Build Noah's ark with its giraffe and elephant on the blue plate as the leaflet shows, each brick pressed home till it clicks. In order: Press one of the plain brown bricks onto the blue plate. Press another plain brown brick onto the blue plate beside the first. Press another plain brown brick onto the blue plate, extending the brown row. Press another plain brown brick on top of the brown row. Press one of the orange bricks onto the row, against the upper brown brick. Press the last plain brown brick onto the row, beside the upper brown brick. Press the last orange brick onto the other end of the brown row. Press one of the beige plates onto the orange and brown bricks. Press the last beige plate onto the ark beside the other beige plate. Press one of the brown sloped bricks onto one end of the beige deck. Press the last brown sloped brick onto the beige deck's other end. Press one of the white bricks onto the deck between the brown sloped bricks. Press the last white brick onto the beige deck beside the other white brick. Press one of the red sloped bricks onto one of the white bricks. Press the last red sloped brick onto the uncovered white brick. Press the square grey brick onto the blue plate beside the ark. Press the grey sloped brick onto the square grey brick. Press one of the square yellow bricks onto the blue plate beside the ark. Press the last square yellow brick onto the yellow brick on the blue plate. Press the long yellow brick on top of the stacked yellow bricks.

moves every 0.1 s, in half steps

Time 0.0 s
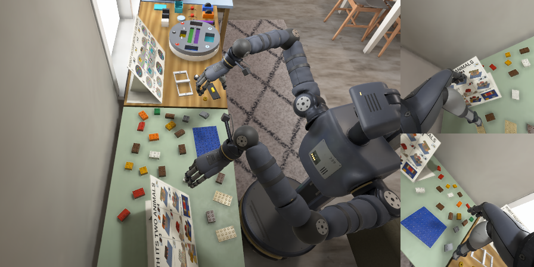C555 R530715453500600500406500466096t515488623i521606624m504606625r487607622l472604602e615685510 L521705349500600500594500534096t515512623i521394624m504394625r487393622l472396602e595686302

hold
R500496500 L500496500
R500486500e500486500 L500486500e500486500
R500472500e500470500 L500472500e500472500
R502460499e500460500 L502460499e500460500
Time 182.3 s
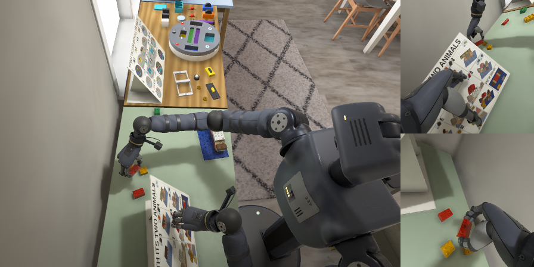C555 R453762377504600497438500421042t515517624i523575625m506575625r490543556l478542551e538725421 L514737316500600500594500467096t515512623i521394624m504394625r487393622l472396602e566732247

R599486510505500506500
R586488505504500505500
R571490502
R552494500500500500500
R536496498
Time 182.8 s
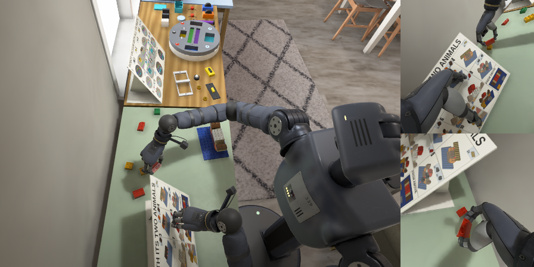C555 R473759379500600500438500421042t515517624i523575625m506575625r490543556l478542551e556725435 L514737316500600500594500467096t515512623i521394624m504394625r487393622l472396602e566732247

R517498498
hold
R500500500
hold
hold
Re504520480
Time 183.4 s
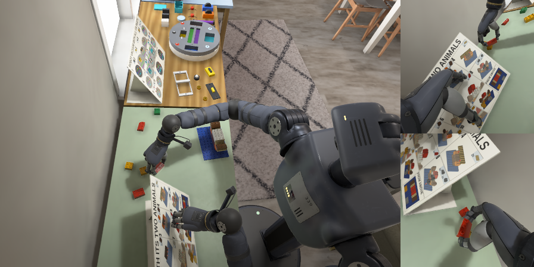C555 R476759378500600500438500421042t515517624i523575625m506575625r490543556l478542551e557725436 L514737316500600500594500467096t515512623i521394624m504394625r487393622l472396602e566732247

Re507540462
Re508546454
Re506544452
Re504532462
hold
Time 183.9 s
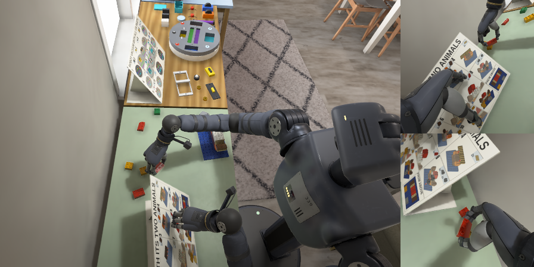C555 R476759378500600499438500421042t515517624i523575625m506575625r490543556l478542551e559735425 L514737316500600500594500467096t515512623i521394624m504394625r487393622l472396602e566732246

hold
hold
R520498517500502500500
R543498537500506500500
R564498556497514497500
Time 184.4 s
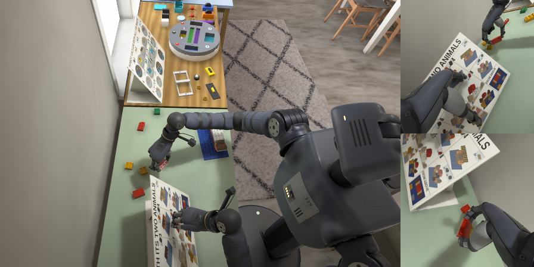C555 R480759382500600500437500422042t515517624i523575625m506575625r490543556l478542551e564735428 L514737316500600500594500467096t515512623i521394624m504394625r487393622l472396602e566732246

R577496565495524494500t500519497i500490499e591502530
R583496571493528492500e602504520
R584498570493530492500e605502512
R584498570493530492500e608500502
R584498573492530494500
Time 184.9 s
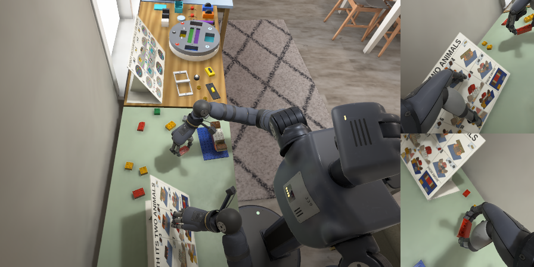C555 R504758402505600492418500443042t513517624i524574626m506575625r490543556l478542551e591735433 L514737316500600500594500467096t515512623i521394624m504394625r487393622l472396602e566732246

R585500574492530494500
R585502574492530494500
R584504573492528494500
R584504570490528495500t503519496i499491498
R584506570490528495500
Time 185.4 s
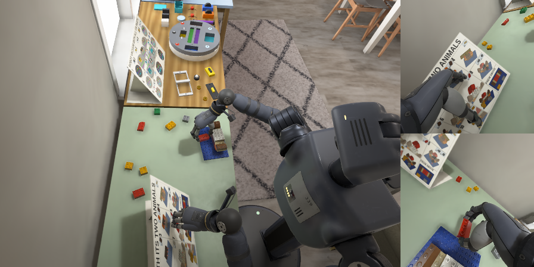C555 R527758422506598482406499467042t514517624i524574626m506575625r490543556l478542551e618733426 L514737316500600500594500467096t515512623i521394624m504394625r487393622l472396602e566732246

R580508568492526497500e568492460
R571512561495520497500
R557516548497510497500
R539520533499504498500
R523520520
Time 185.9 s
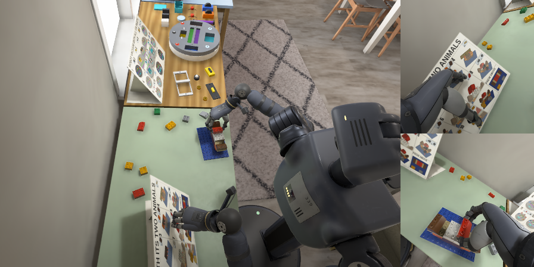C555 R542762435505597478402500479042t515518624i524575626m506575625r490543556l478542551e631731419 L514737316500600500594500467096t515512623i521394624m504394625r487393622l472396602e566732247

R511512509
hold
hold
hold
R500502500502500499500
R500506500502502499500
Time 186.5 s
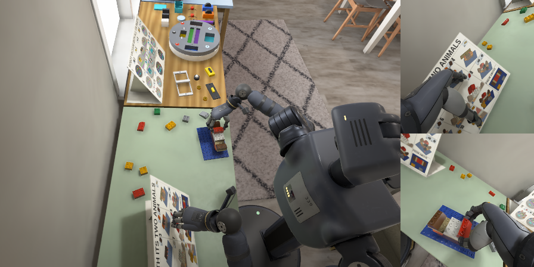C555 R543763435505597478402500479042t515518624i524575626m506575625r490543556l478542551e632730418 L514737316500600500594500467096t515512623i521394624m504394625r487393622l472396602e566732247

R500508500
R500506500
R500506500
hold
R500506500
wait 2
R500502500
R502500499
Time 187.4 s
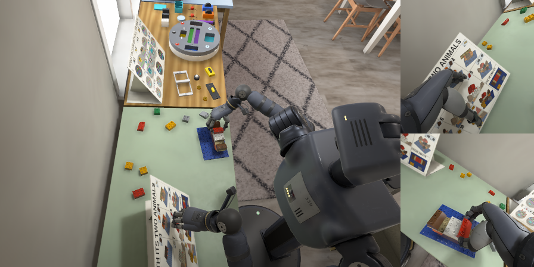C555 R543764436505598479402501480042t515517624i524574625m506575625r490543556l478542551e632731418 L514737316500600500594500467096t515512623i521394624m504394625r487393622l472396602e566732247

R502500499
R500500497
hold
R502502499
R500504500
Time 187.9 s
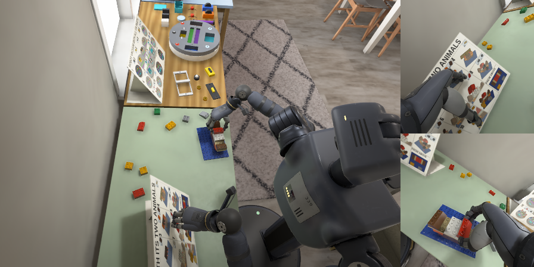C555 R543764435505598479402501480042t515517624i524575625m506575625r490543556l478542551e632731417 L514737316500600500594500467096t515512623i521394624m504394625r487393622l472396602e566732246

R500506500
hold
hold
R500512500t502529493i499485497m499487497l500500501
R500520500t503535489i498482495m499484495
R500524500500500500500t503537489i498481495m499483495
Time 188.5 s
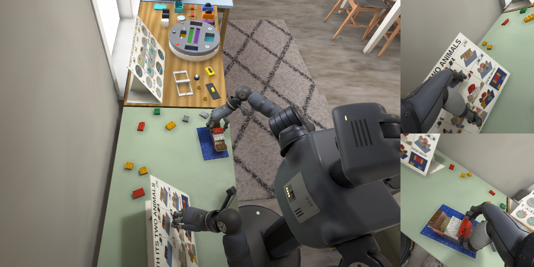C555 R543765435505598479402500480042t515517624i524574625m506574625r490543556l478542551e632731417 L514737316500600500594500467096t515512623i521394624m504394625r487393622l472396602e566732247

R500528500l501500500
R500530500i498482496m500482494
R501530502
hold
hold
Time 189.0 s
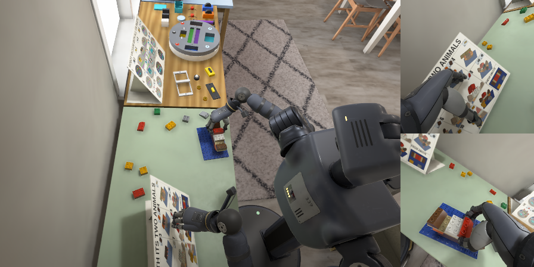C555 R543768435504598479402500480041t515517624i524573625m506573624r490543556l478542551e632732416 L514737316500600500594500467096t515512623i521394624m504394625r487393622l472396602e566732246

R503508500
R503500500t502529493i498487497m500488497
R501496502t501510499i500495499m500495499
R501490502t500499500i500501500m500501500
R502488499t500498500i500502500m500502500
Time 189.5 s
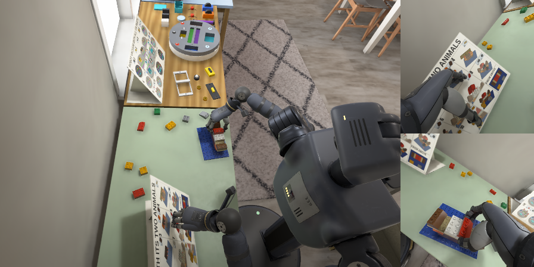C555 R543767435505598478402500480043t515516625i524574625m507574624r490543556l478542551e632731417 L514737316500600500594500467096t515512623i521394624m504394625r487393622l472396602e566732247

R500490500t500498500i500503500m500503500
R500494500t500497500i500504500m500504500
Rt500493499i500508500m500508500r500498504l500498504
Rt500495499r500499503l500499503
Rt500498500r500498507l501498506
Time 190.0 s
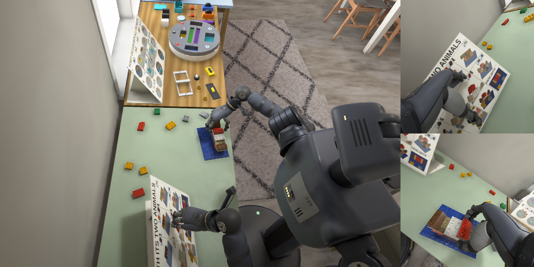C555 R543766435505598479402500480058t515509624i524582625m507582625r490542559l478540554e632731417 L514737316500600500594500467096t515512623i521394624m504394625r487393622l472396602e566732247

R500496500r500499504l501499504
R494476502r500500504l500500503
R484452509500502500500m500500501r500500502l500500502
R460442521500516500500r500500502l500500502
R434446533500530500500
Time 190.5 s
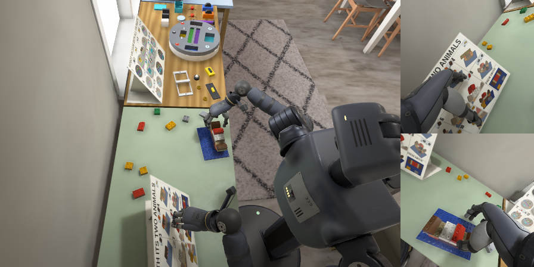C555 R539757437504598479401500484059t515509624i524583625m507584625r490541564l478539558e629729422 L514737316500600500594500467096t515512623i521394624m504394625r487393622l472396602e566732247

R417466542500544500500r500500501
R413486546500552500500r500499501e436522521
R413500543500556500500
R413508540500556500500r500499501
R409510536501558502500
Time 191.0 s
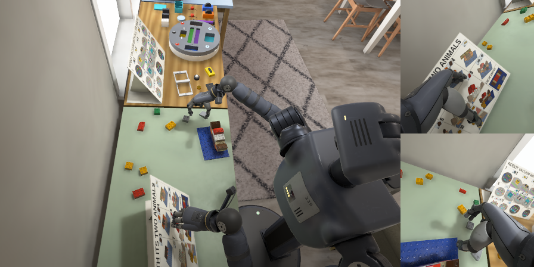C555 R516753449494597478405501530059t515509624i524583625m507584626r490540566l478539559e612734429 L514737316500600500594500467096t515512623i521394624m504394625r487393622l472396602e566732246

R408512531501558502500
R406512523501556502500
R404512514503556500500
R403514507502558499500
R402514500500558500500
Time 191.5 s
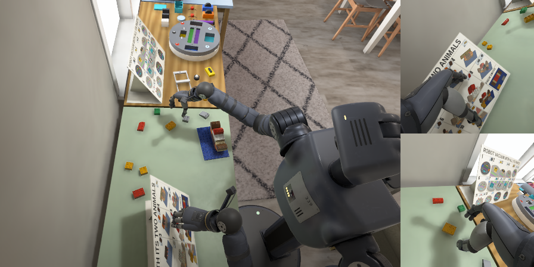C555 R493756455485597484429501570059t515509624i524583625m507584626r490540566l478539559e587740427 L514737316500600500594500467096t515512623i521394624m504394625r487393622l472396602e566732246

R400512491501556502500
R402510484503556500500
R404512480502558499500
R404516477500556500500
R405524476501554502500
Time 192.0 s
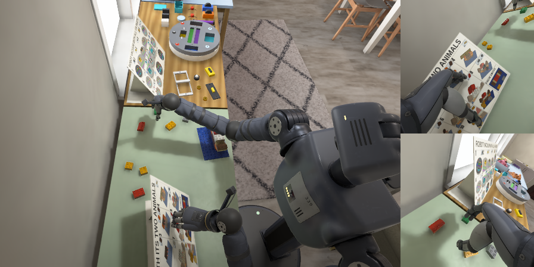C555 R464760451479598495479501598059t515509624i524583625m507584626r490540566l478539559e555739415 L514737316500600500594500467096t515512623i521394624m504394625r487393622l472396602e566732247

R413532475501552502500
R428540480501538502500
R447546485501524502500
R471544494
R487536498
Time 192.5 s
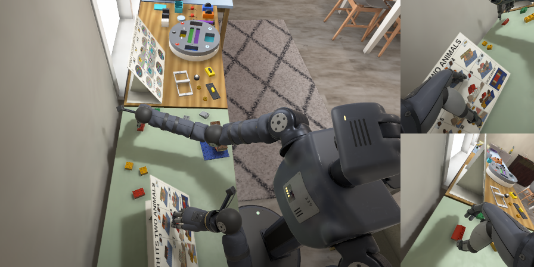C555 R447771447478597502509500600059t515509624i524583625m507584626r490540566l478539559e534731404 L514737316500600500594500467096t515512623i521394624m504394625r487393622l472396602e566732246

R497520500500500500500
hold
hold
R503514500500502500500
R504528502500504500500
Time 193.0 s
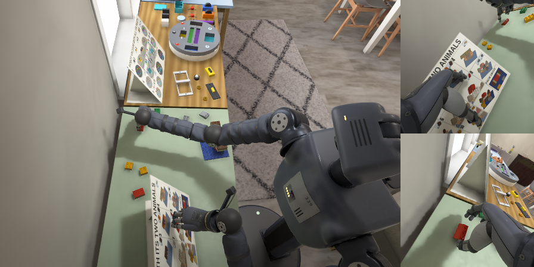C555 R446774447478597502509500600059t515509624i524583625m507584626r490540566l478539559e534731403 L514737316500600500594500467096t515512623i521394624m504394625r487393622l472396602e566732246

R504536502
R503534500
R502530499
R499520498t500504500i500495500m500496500
R500512500t500505500m500495500
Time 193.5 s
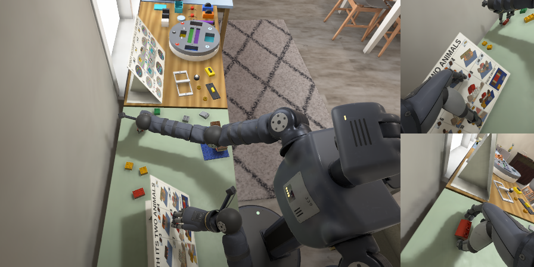C555 R447782447478597503511500599059t515509624i524583625m507584626r490540566l478539559e534731403 L514737316500600500594500467096t515512623i521394624m504394625r487393622l472396602e566732246

R500506500i500495500m500495500
Rt500504500i500495500m500495500
Rt500504500i500495500m500495500
Rt500504500i500496500m500495500
Rt500499500i500499500m500494500
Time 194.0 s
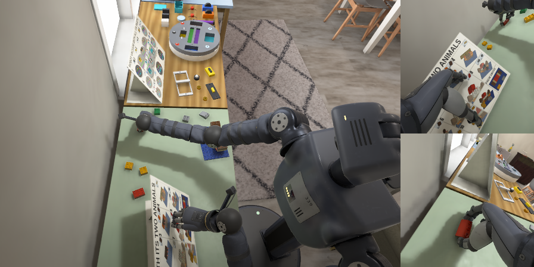C555 R447783447478597503511500599045t515515625i524575625m507576626r490540566l478539559e534731402 L514737316500600500594500467096t515512623i521394624m504394625r487393622l472396602e566732246

Rt500504499i500499500m500498499
Rt501512498i499496499m500496498r500501498l501500498
Rt501520497i499492499m499494498r500500497
Rt501519497m499492498l501500497
R504496499t501519497i499490499m499490498r500500497
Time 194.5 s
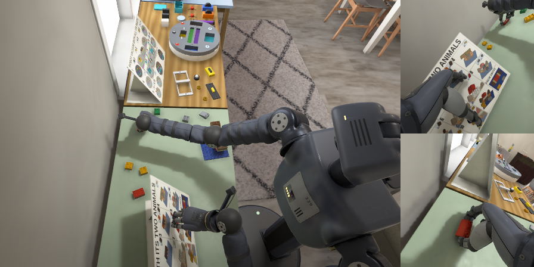C555 R447783447478597503511500599043t515517624i523575625m506575625r490540563l479539557e534731402 L514737316500600500594500467096t515512623i521394624m504394625r487393622l472396602e566732246

R514478498m500489497r500500497l501500498
R527458495498496501500r500500497l501500498
R549448490498482501500m500490497r500500497l500500498
R569446488500466500500e594550535
R579448487500452500500r500501497l500500498e609544546
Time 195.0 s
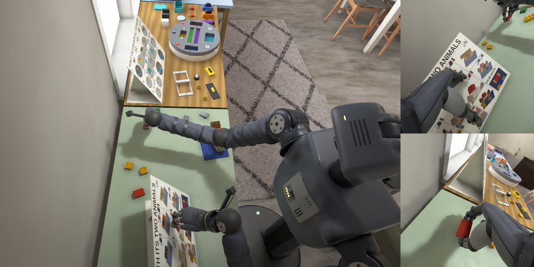C555 R454775445477597500502500600042t515517624i523574626m506574625r490540560l479539554e547739406 L514737316500600500594500467096t515512623i521394624m504394625r487393622l472396602e566732247

R583452486500446500500e612530551
R585454485500444500500
R583456484500444500500r499501499l500501499
R583458484500444500500
R582460485500444500500
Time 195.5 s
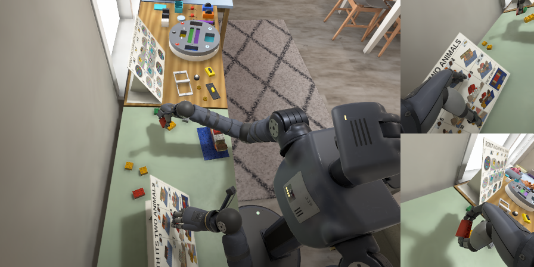C555 R479761441480597489450499587042t515517624i523574626m506574625r490541557l479540552e576744419 L514737316500600500594500467096t515512623i521394624m504394625r487393622l472396602e566732246

R576464487500450500500r500501499l500501499
R566470488500460500500
R550478491499474498500
R536486493499488498500
R519494497
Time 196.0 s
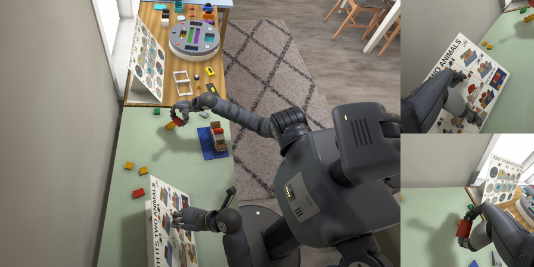C555 R495754438484597484426499567042t515517624i523574626m506574625r490542556l478541551e594741425 L514737316500600500594500467096t515512623i521394624m504394625r487393622l472396602e566732246

R507498499
hold
hold
R500500500500498500500
Re491514484
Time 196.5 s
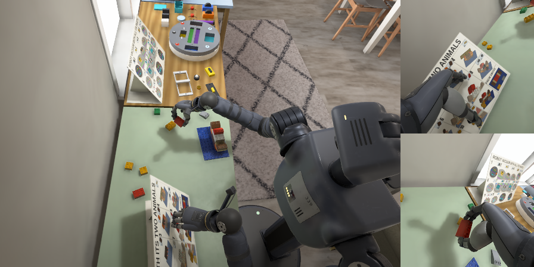C555 R496753438485597483425500567042t515517624i523574626m506574625r490542556l478541551e595741425 L514737316500600500594500467096t515512623i521394624m504394625r487393622l472396602e566732246

R500500500500500500500e478530456
Re469536440
Re466532436
Re474522454
R500500500
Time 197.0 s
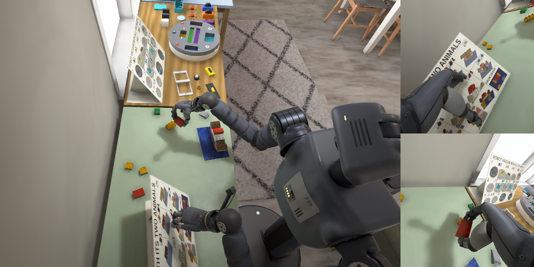C555 R496753437485597483426500567042t515517624i523574626m506574625r490542556l478541551e588748412 L514737316500600500594500467096t515512623i521394624m504394625r487393622l472396602e566732246

hold
hold
hold
R504500499500498500500t500519497m500491498r500501499l500501500
R525498495500492500500
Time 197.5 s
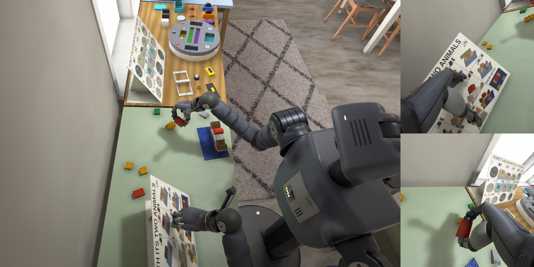C555 R496754438485597483425500567042t515517624i523574626m506574625r490542556l478541551e588748412 L514737316500600500594500467096t515512623i521394624m504394625r487393622l472396602e566732246

R547498491500482500500
R566498488500466500500
R575496486500452500500
R579498485498446501500
R579500485498446501500
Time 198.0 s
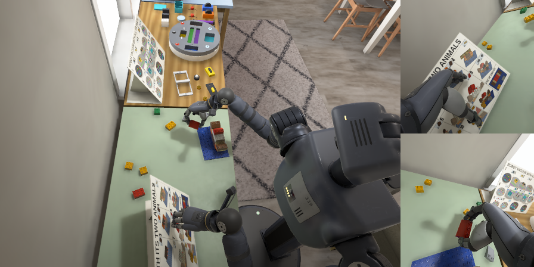C555 R515753434492597479406499534042t514517624i523574626m507575626r490543556l478542551e606745414 L514737316500600500594500467096t515512623i521394624m504394625r487393622l472396602e566732246

R578500483500448500500
R578502483500448500500
R578504483497446500500e558472503
R576508484497448500500
R569512485499460498500
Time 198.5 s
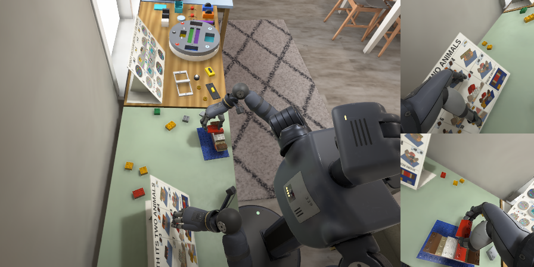C555 R536754430502597477401499487042t514517624i523574626m507575626r490543556l478542551e624737416 L514737316500600500594500467096t515512623i521394624m504394625r487393622l472396602e566732246

R561518488500474500500t502519496
R542522490500486500500
R526522493
R510514497
hold
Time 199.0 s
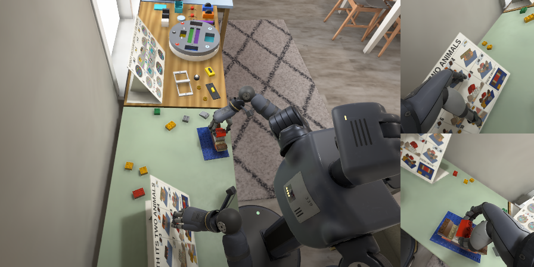C555 R545759428504597477402499478042t514517624i523574626m507575626r490543556l478542551e632735411 L514737316500600500594500467096t515512623i521394624m504394625r487393622l472396602e566732246

hold
hold
R500504500500504500500
R503510500502506499500
R503516500
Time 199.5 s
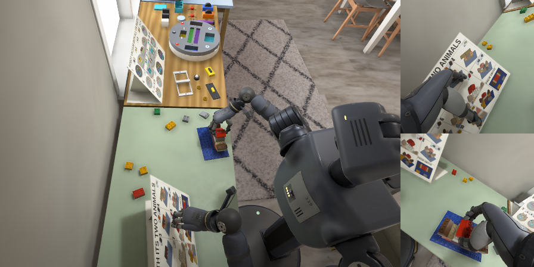C555 R545760428504597477402499481042t514517624i523574626m507575626r490543556l478542551e632735410 L514737316500600500594500467096t515512623i521394624m504394625r487393622l472396602e566732246

R500518500
R498516501
R500512503t503519497
R501508502
R500502500
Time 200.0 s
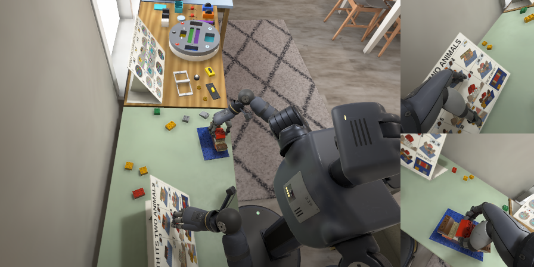C555 R545763428504597477402500481042t515517624i523574626m507575626r490543556l478542551e632735408 L514737316500600500594500467096t515512623i521394624m504394625r487393622l472396602e566732246

hold
hold
R498502501498498501500
R497504503497494503500
R498504501
R500504500
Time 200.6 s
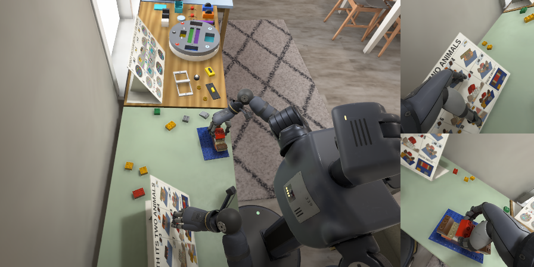C555 R544764428504597476402498478042t515517625i523574626m507574626r490543556l478542551e631736409 L514737316500600500594500467096t515512623i521394624m504394625r487393622l472396602e566732246

R500504500
R500504500
R500504500
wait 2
R500500500t500519497i500490498
hold
R503500500
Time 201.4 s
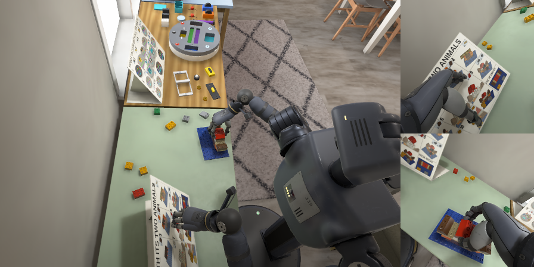C555 R544764428504597476402499478042t515517625i524574625m507574626r490543556l478542551e631736409 L514737316500600500594500467096t515512623i521394624m504394625r487393622l472396602e566732246

hold
R503502500
hold
R500504500
R500506500
hold
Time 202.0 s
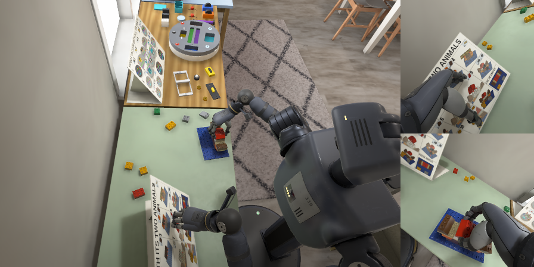C555 R545765428504597476402498479042t515517625i524574625m507574625r490543556l478542551e632736409 L514737316500600500594500467096t515512623i521394624m504394625r487393622l472396602e566732246

hold
R500512500t502529493i498486497m499486496r500500501
R500518500t503535489i498483495m499483494
R502524499t503538488i498481495m499482494
R500528500500500500500
R500528500m499481494r500500499
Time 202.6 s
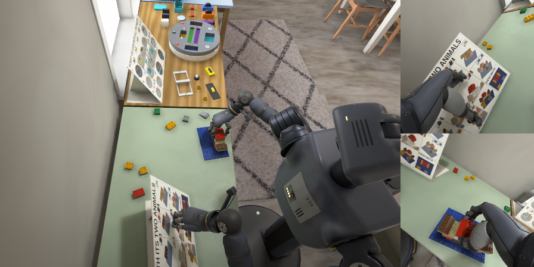C555 R545766428503597477402498479041t515517624i525573625m507573625r490543556l478542551e632736408 L515737316500600500594500467096t515512623i521394624m504394625r487393622l472396602e566732246

R502530499
hold
hold
R501508502
R503500500t502529492i498486497m499486496
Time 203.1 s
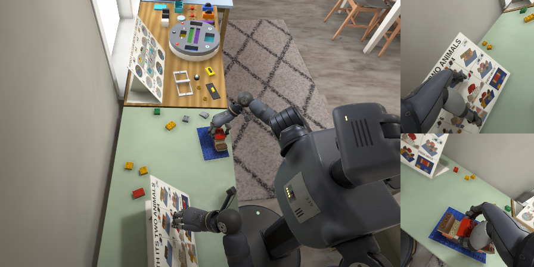C555 R545768428503597477402498478041t515517624i525573625m506573625r490543556l478542551e632736408 L514737316500600500594500467096t515512623i521394624m504394625r487393622l472396602e566732246

R501496502t501510499i499495499m500495499
R500490500t500499500i500501500m500501500
R502488499t500498500i500502500m500502500
R502490499t500498500i500503500m500503500
Rt500497500i500504500m500504500
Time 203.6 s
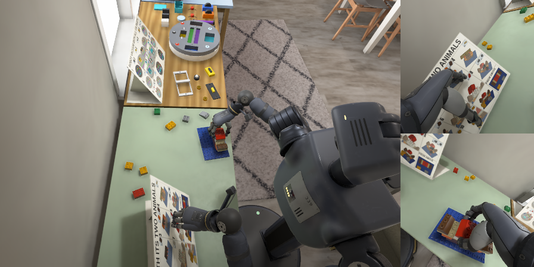C555 R545766428503597476402498479046t515514625i525575625m506575625r490543556l478542551e632736408 L514737316500600500594500467096t515512623i521394624m504394625r487393622l472396602e566732246

Rt500493500i500508500m500508500r500500503l501498503
Rt500495500r500499504l500499503
Rt500498500i499505500r500498507l500499504
R500496500r500499504l500499502
R497476503r500501504l501498504e492502509
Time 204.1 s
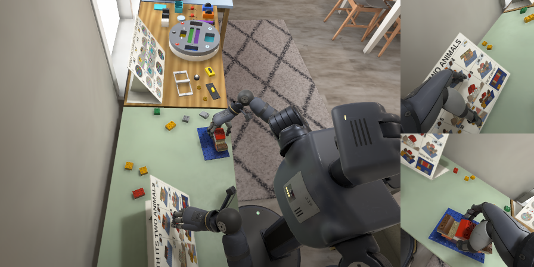C555 R545765429503597476402498478059t515509625i524584625m506583625r490541562l478541555e632735409 L514737316500600500594500467096t515512623i521394624m504394625r487393622l472396602e566732246

R489456509t500505500i500495500m500496500r500499504l501499505
R467450526504506499500m500495500l501499504
R446454544509514495500t500505500i500495500m500495500
R432472556510518494500t500504500i500496500m500495500
R425492560513520494500t500504500
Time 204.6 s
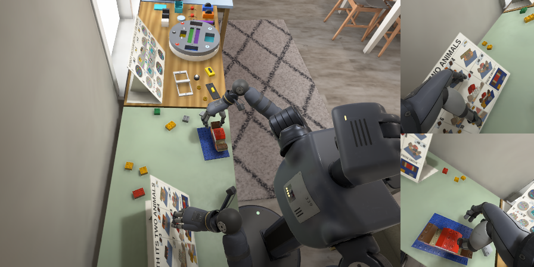C555 R534755437504598481401502487048t515514625i524578625m506578625r490540566l479539560e623735421 L514737316500600500594500467096t515512623i521394624m504394625r487393622l472396602e566732247

R423506561513522494500t500502500i500499500m500499500
R423514561515524493500t500513498i499493499m500494499r500501498l500501498
R424522562513524491500t500503499i500498500m500498500r499500500l500500499
R426530561513522491500t500511498i499494500m500494499r500500498l500500498
R429538556512522492500t500495501i500503501m500503501r500500501l500500501
